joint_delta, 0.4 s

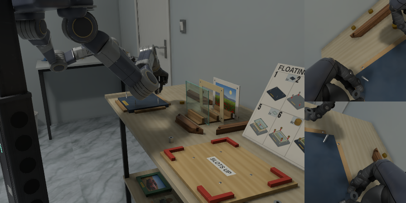R joints 18 45 -59 79 26 -68 20, 579 -30 87, 0 0 -100, 92 38 0, 8, tips 15 33 124, 23 56 125, 6 57 125, -10 43 56, -22 42 51. L joints 41 53 -69 82 45 -65 8, 593 161 113, -1 0 -100, -92 39 1, 8, tips 14 -33 124, 24 -56 126, 6 -56 125, -10 -43 56, -22 -42 51. Torso joints 634. Base. Camera -408 -1115 463, 63 72 -28, 74 -67 -5

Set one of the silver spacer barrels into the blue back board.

R505497499502500501496492t503519493i498491497m500490495r500500500l500500500 L499500500501499500502492t501480493i497512495m500510495r500500500l500500500 B500500500
